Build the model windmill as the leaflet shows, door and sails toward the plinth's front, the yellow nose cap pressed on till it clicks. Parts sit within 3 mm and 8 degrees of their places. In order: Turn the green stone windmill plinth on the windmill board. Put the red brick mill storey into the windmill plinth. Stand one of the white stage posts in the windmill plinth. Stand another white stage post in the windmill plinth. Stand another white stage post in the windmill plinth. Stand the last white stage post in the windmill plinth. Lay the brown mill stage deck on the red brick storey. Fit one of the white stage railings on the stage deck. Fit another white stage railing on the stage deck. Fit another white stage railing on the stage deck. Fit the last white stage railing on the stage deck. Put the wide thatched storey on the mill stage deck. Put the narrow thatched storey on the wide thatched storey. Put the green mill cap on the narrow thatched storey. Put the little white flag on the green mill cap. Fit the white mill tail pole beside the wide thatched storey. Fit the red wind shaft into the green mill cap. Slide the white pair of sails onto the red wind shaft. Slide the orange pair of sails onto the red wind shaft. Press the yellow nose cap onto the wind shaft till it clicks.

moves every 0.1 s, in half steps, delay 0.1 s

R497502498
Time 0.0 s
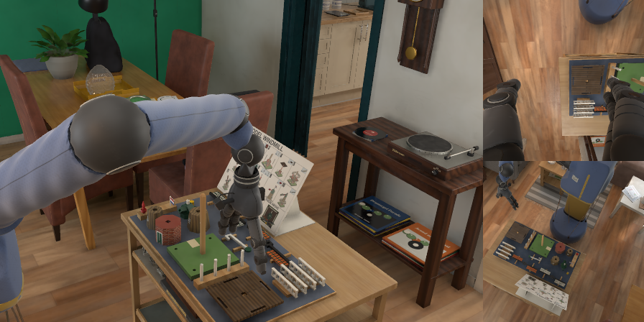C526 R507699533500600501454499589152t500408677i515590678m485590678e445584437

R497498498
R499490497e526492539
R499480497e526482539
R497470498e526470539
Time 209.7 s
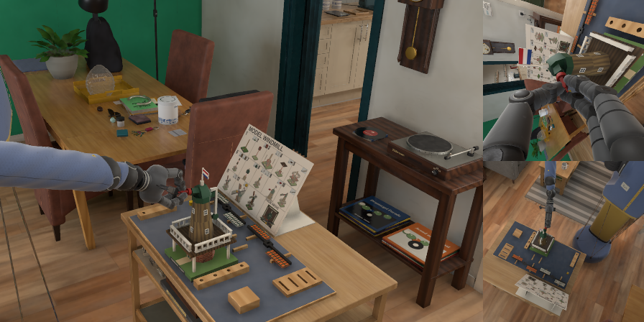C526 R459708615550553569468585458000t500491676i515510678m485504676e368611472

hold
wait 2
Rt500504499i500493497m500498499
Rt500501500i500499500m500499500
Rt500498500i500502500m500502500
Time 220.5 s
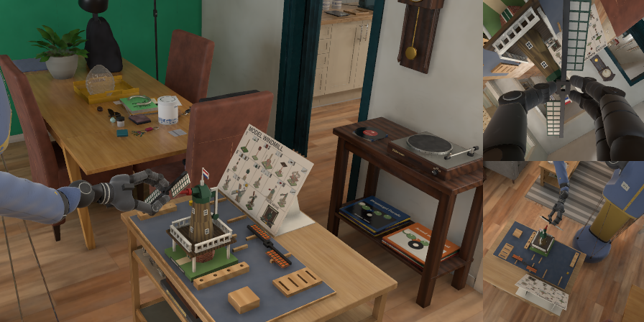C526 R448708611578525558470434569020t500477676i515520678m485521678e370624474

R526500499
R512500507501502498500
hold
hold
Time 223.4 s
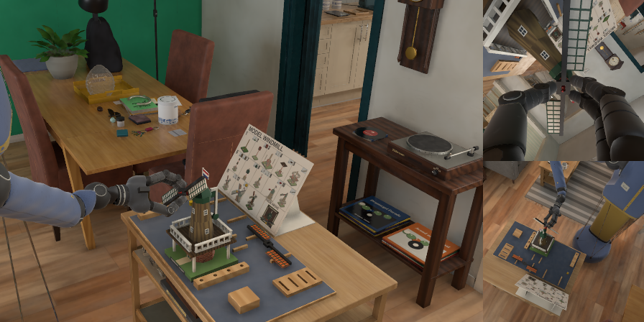C526 R458708612583522552476430567020t500477676i515520678m485520678e375629478

R478494489
R482494491
R487496494
hold
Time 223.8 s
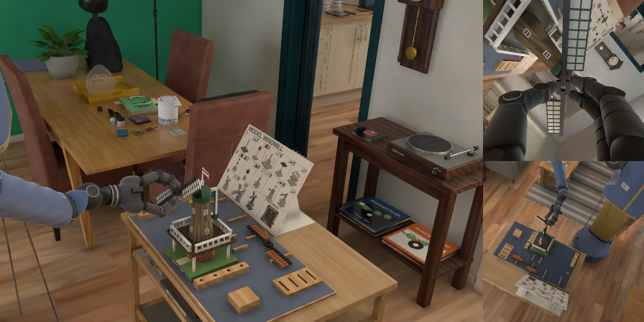C526 R454707609583522552476430567020t500477676i515520678m485520678e373626476

hold
hold
R497498501501498498500
R497498501504496498500
R499498502506496494500
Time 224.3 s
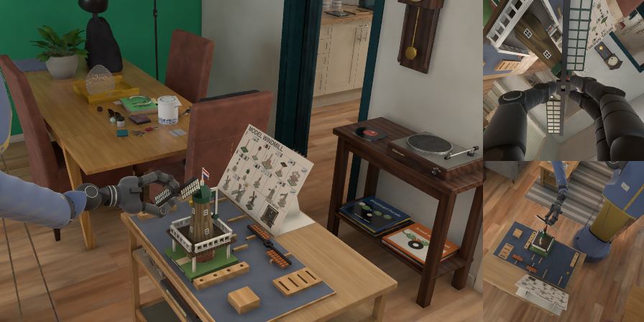C526 R454707609582521552475430567020t500477676i515520678m485520678e372626476

R499498502506494494500
R502500501506494494500
R503500502506494494500
R505500508
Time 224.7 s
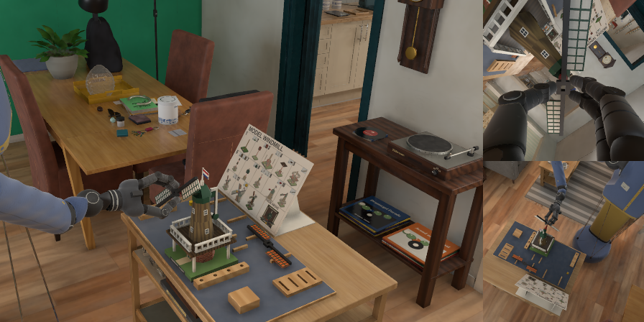C526 R455707609581516556470428563020t500477676i515520678m485520678e372627476

R510500511
R514502515
R516502519498502499500
R518502520500504500500
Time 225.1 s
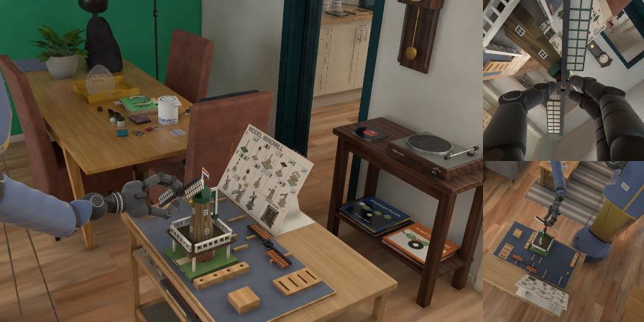C526 R457708611580514558468427561020t500477676i515520678m485520678e374629477

R517500518
R512500514500502500500
R506500509
R501498505
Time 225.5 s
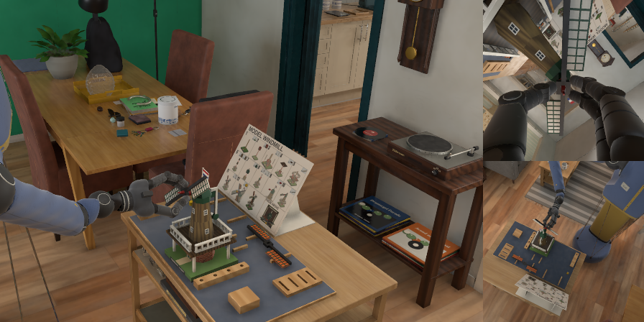C526 R461709614581514557469427562020t500477676i515520678m485520678e378632480

hold
hold
hold
Ri500489496
Rt500509497i500492497m500493497
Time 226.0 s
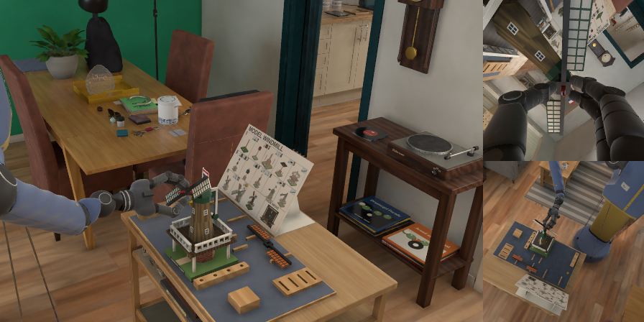C526 R462709615581514556470427562020t500477676i515520678m485521678e378633480

Rt500503499i500497499m500498499
Rt500499500i500501500m500501500
Rt500498500i500502500m500502500
Rt500497500i500503500m500503500
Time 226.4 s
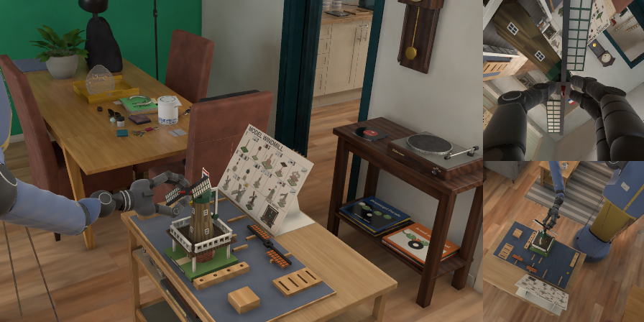C526 R462709615581514556470427562023t500476676i515521678m485522678e378633480

Rt500496500i500504500m500504500
Rt500493500i500507500m500506500
Rt500495500
Rm500504500
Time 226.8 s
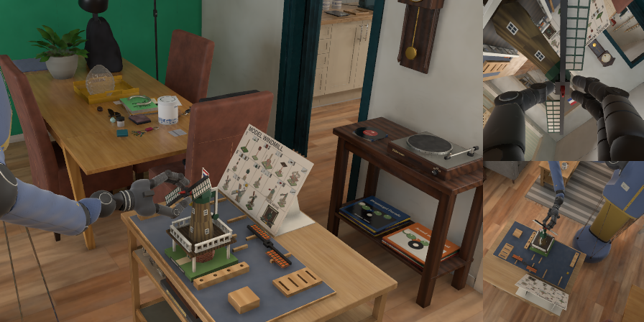C526 R462709615581514556470427562031t500472676i515525678m485526678e378633480

hold
R496498500
R490496497
R485494491
R473492483
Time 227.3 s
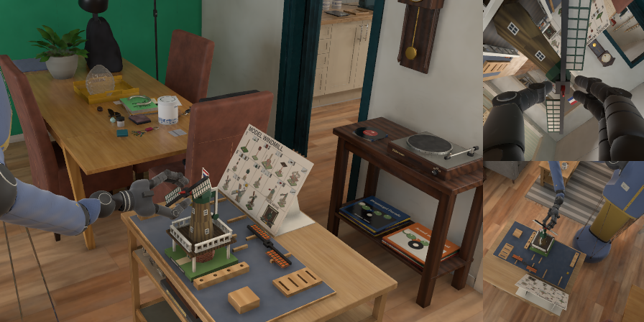C526 R461709614581514556470427562038t500469676i515529678m485529678e378633480

R465486477498500499500
R475464476487498499500
R493440477476496497500
R511416481466492498500
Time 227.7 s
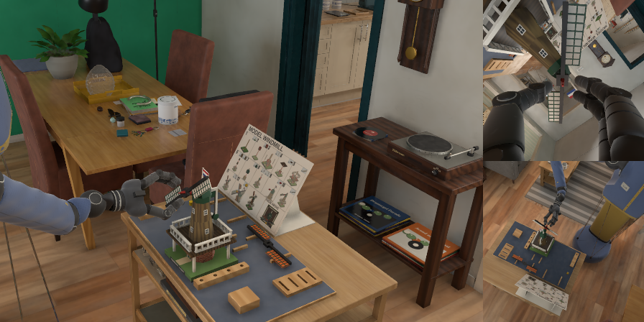C526 R456706609581516556469430565038t500469676i515529678m485529678e372627476

R525402485459490499500
R532398486456488499500
R532404489458488500500
R534410490458486500500
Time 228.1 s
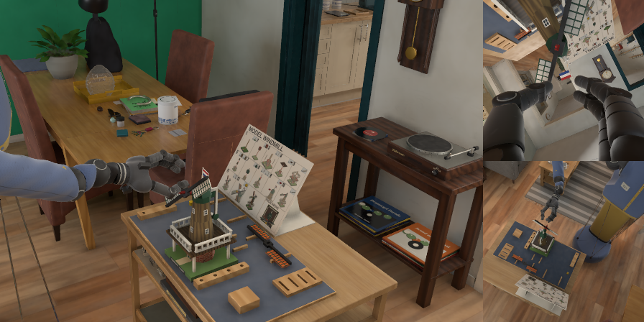C526 R461687606578530554464451579038t500469676i515529678m485529678e360609469

R539422493458484500500
R546432497458482500500
R559456507455480501500
R571482517451478503500
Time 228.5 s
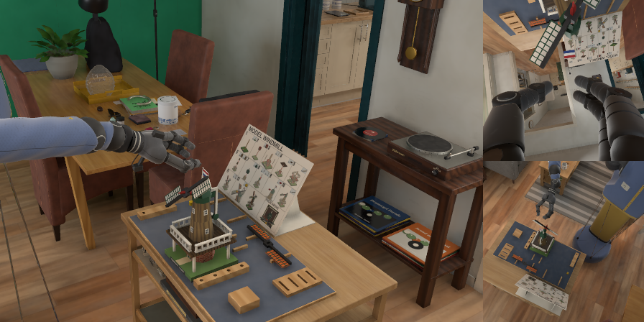C526 R470671605573545551454477586038t500469676i515529678m485529678e356603467

R582510531451476503500
R590534540451474503500e630544564
R593552547453470504500e634540576
R594558550453468504500e635536591
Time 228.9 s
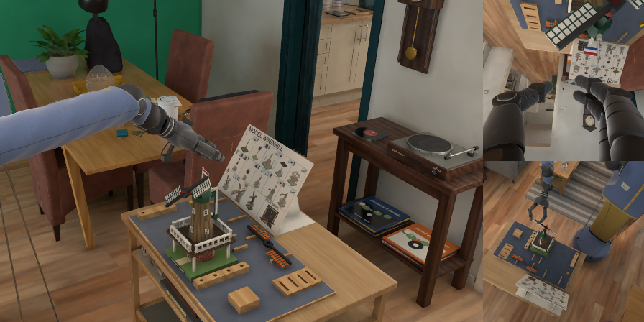C526 R487674609563563545439505579038t500469676i515529678m485529678e378611477

R593560551454468507500e634532599
R595560552455466508500e629524608
R591564550458464507500
R583570548458462507500
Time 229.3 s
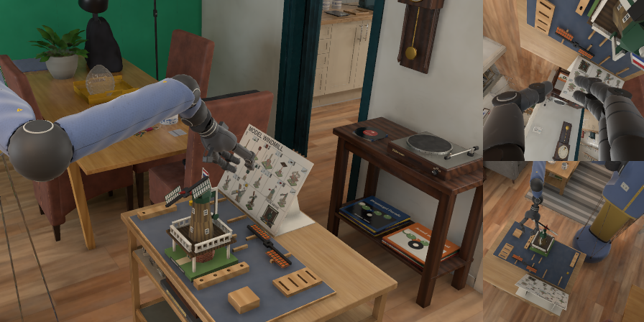C526 R508687619550579537421524556038t500469676i515529678m485529678e405617497

R570580547460460508500
R555588547463458511500
R541602544465458512500e578516622
R526612542467458513500e569514621
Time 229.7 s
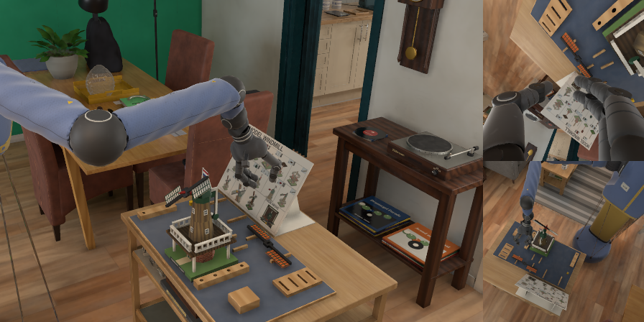C526 R524704628534590526407529522038t500469676i515529678m485529678e426621522

R517616541468456514500e562522626
R512618538470454515500
R512616538475456515500
R511612537478458517500
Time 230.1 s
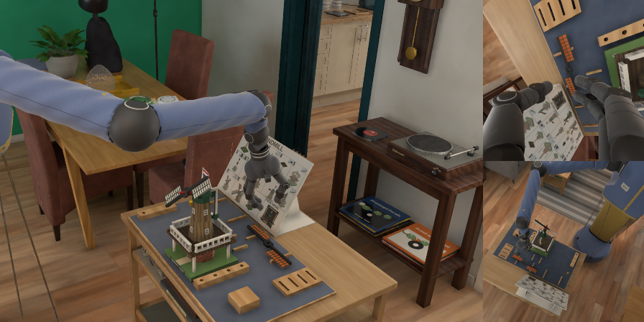C526 R529729636517598514403519484038t500469676i515529678m485529678e440624548

R510604534481460516500
R509596528485464514500
R506590525486468512500
R501572517490480508500
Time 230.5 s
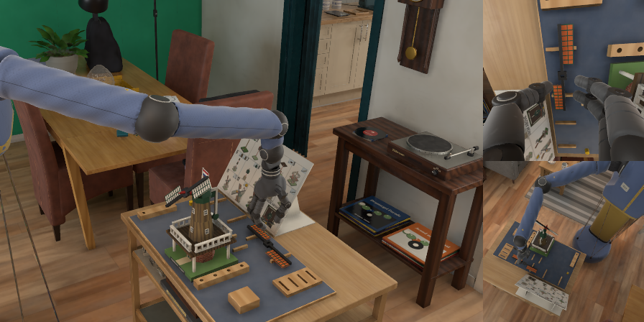C526 R532752642502600504411503455038t500469676i515529678m485529678e447632577

R498552511495492501500
R497530501
R496510500
hold
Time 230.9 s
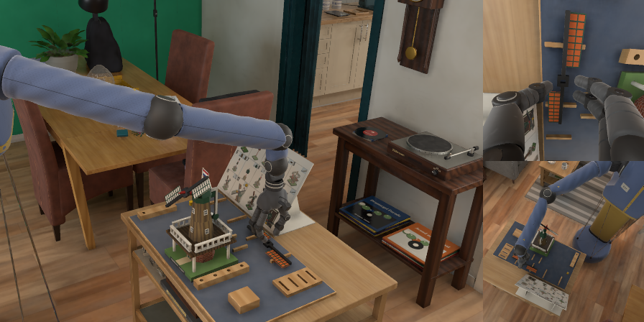C526 R532765644497600499415497447038t500469676i515529678m485529678e447638592

hold
hold
hold
R496508502
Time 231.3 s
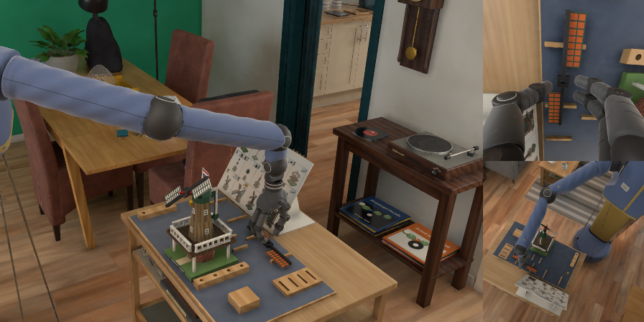C526 R532765644498600499415498447038t500469676i515529678m485529678e447638592

R496520502
R496528502
R497528501
R497522501
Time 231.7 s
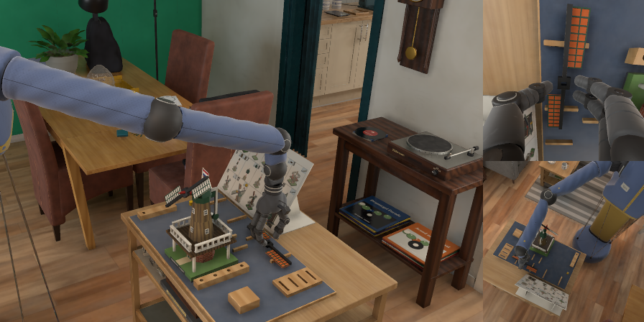C526 R532769645498600499415498447038t500469676i515529678m485529678e447640595

R497514501
hold
hold
R496496500
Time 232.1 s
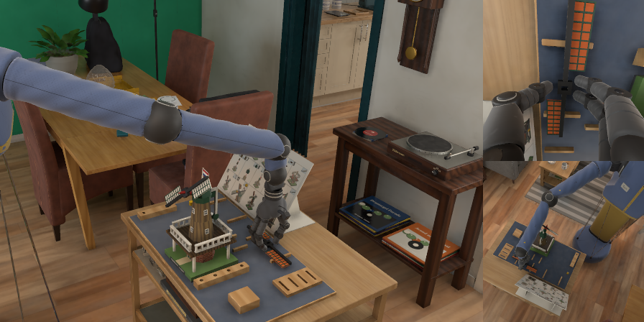C526 R533773644498600499415498447038t500469676i515529678m485529678e446643597

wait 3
R495496501
hold
hold
Rt500503500i500496500m500497500
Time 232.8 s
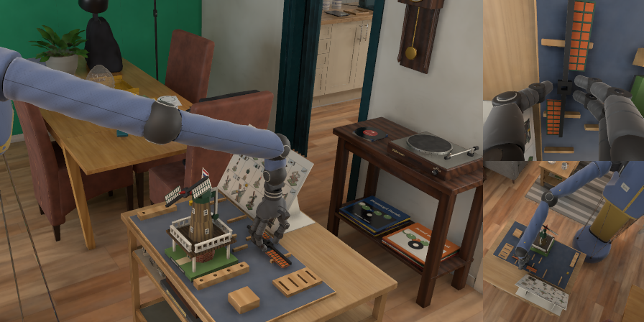C526 R532773644498600499415498447038t500469676i515529678m485529678e446643597

Rt500504500i500495500m500496500
Ri500495500
Rt500504500i500495500m500496500
Rt500504500i500495500m500496500
Rt500504500i500495500m500496500
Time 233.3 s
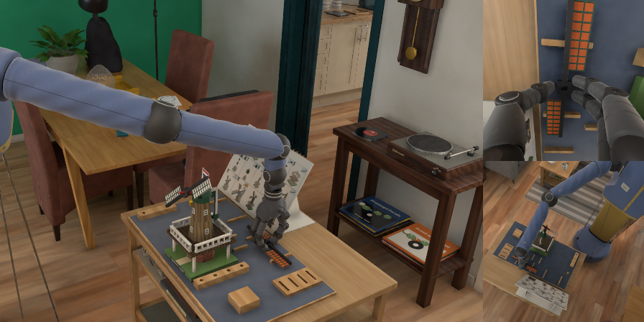C526 R532773644498600499415498447029t500473676i515524678m485526678e446643597

Rt500504500i500495500m500496500
Rt500499501i500499500m500496501
Rt500499500m500496500
Rt500503499i500497499m500499500
Rt500509497i500493498m500497498
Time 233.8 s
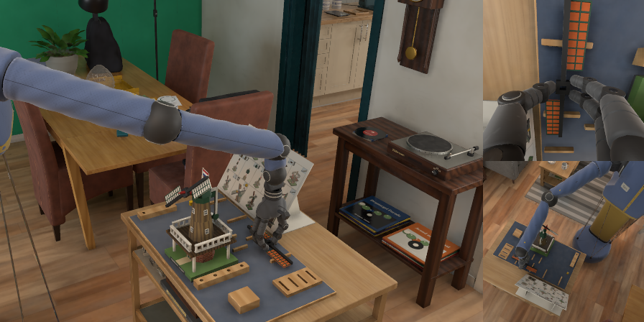C526 R532773644498600499415498447024t500474677i515521679m485521678e446643597

Rt500514495i500489496m500493497
R495492501t500514495i500489496m500491496
R495478501i500488496
R497458498501500498500m500491497
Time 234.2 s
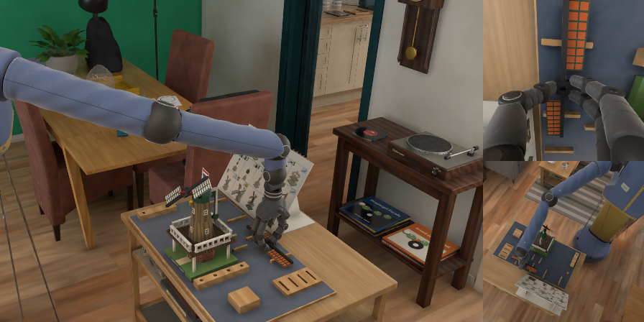C526 R532773645498600499415498447021t500477676i515520678m485521678e446643597

R496432491502502497500
R495410481504506493500e503450425
R493400470509508489500e499442394
R490402459513510487500e489450379
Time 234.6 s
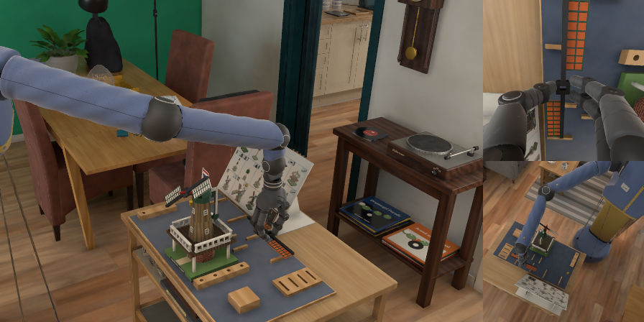C526 R532763643500600500415500448020t500477676i515520678m485520677e447635584

R491402453514512485500
R492394451515512483500
R492388448518512483500
R491384445518514483500
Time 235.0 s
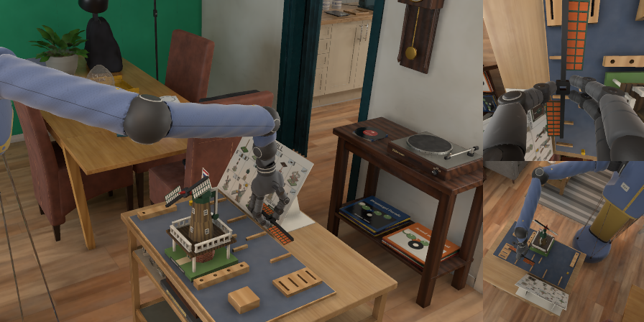C526 R531739633514599509412517456020t500477676i515520678m485520677e442624555

R488386446519514484500
R484386449520514482500
R475390448520512482500
R459398447520512482500e424476386
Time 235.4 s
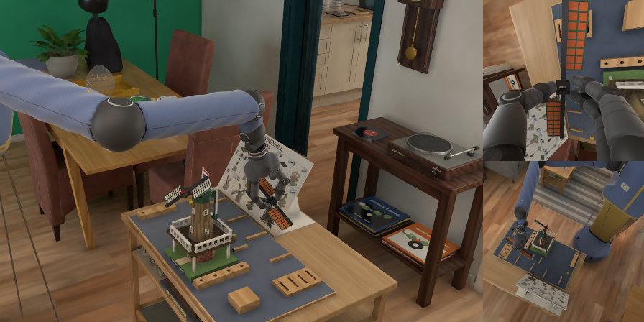C526 R530718623527595518411532467020t500477676i515520678m485520677e430617528

R441410450521512485500
R423420454521512485500
R410426455522512483500
R401430455524510484500
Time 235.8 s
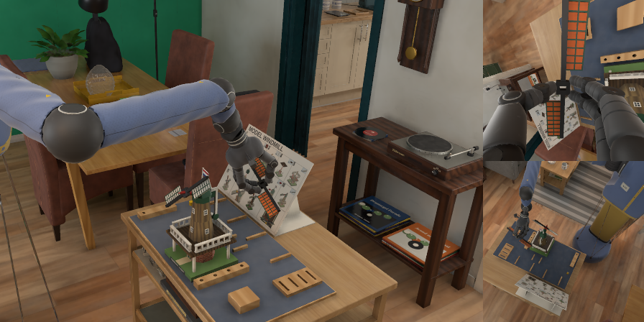C526 R519695611543585529414549483020t500477676i515520678m485520677e412612503

R397432454524510484500
R397432454524510484500
R396436456524508487500
R398436460524508487500
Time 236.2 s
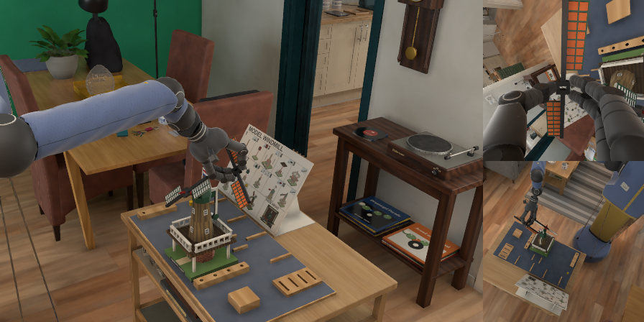C526 R498680601557573537421561500020t500477676i515520678m485520677e385609481

R401446463525508485500
R406466474527508486500
R412498487527506486500
R422532505525506485500
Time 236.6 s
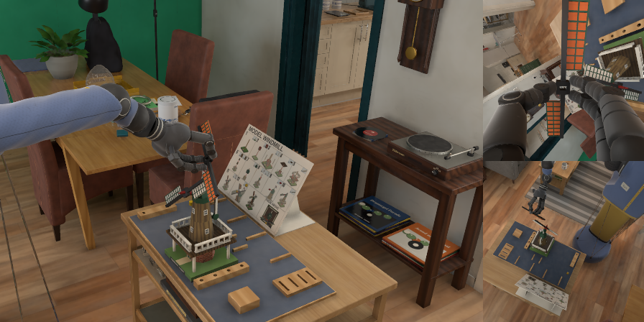C526 R477668593567560545428568517020t500477676i515520678m485520677e356604467

R433556518525504485500
R443576529524504487500
R450586533523504488500
R452590534523504488500
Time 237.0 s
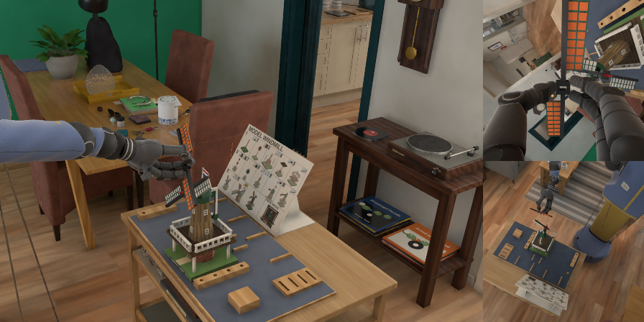C526 R463678596574544551436570532020t500477676i515520678m485520677e346601464

R452590534522504487500
R453590535522504487500
R459590536519504488500
R473574533515504490500e586574543
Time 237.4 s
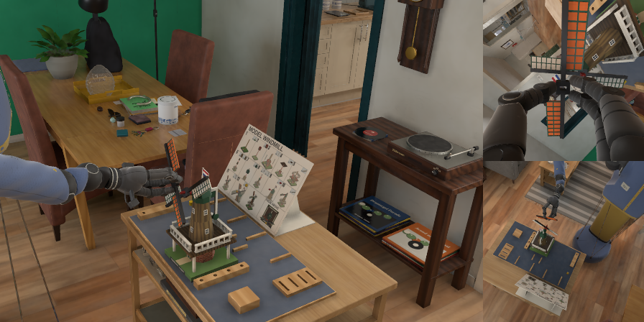C526 R454696603578530554443569545020t500477676i515520678m485520677e359611468

R495544527509502494500e562546533
R509514520
R503504511
hold
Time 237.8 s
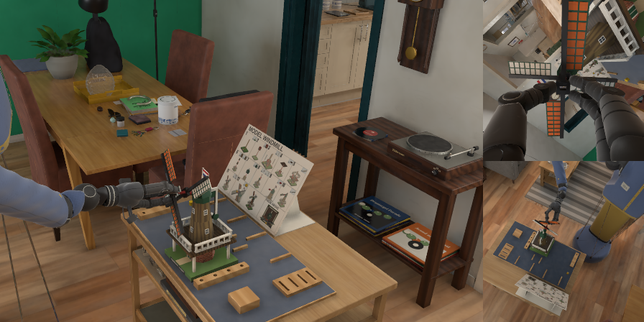C526 R452706608580522555447568550020t500477676i515520678m485520677e372621475

hold
hold
R499500502
R501502503
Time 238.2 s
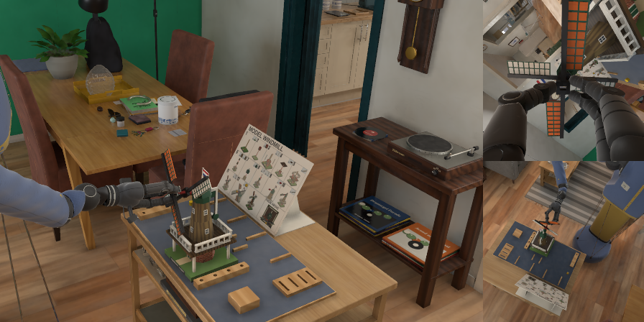C526 R452706609580522555447568550020t500477676i515520678m485520677e373622475

hold
hold
hold
R499498502500498500500
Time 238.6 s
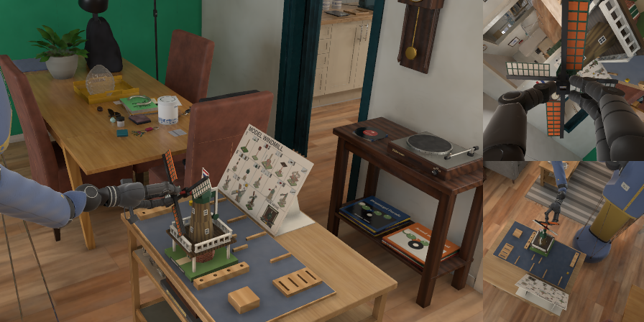C526 R453707609580522555447568550020t500477676i515520678m485520677e373622476

R502498501501496503500
R505498503502494504500
R507500504502494504500
R509500508501496503500
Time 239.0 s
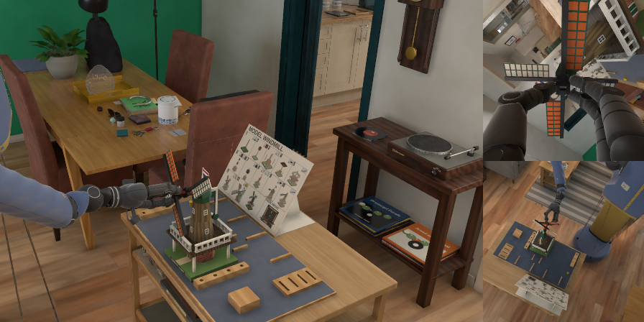C526 R454707609578523558444566550020t500477676i515520678m485520677e372621475

R511498509
R511500513
R510500515500502500500
R508500514500504500500
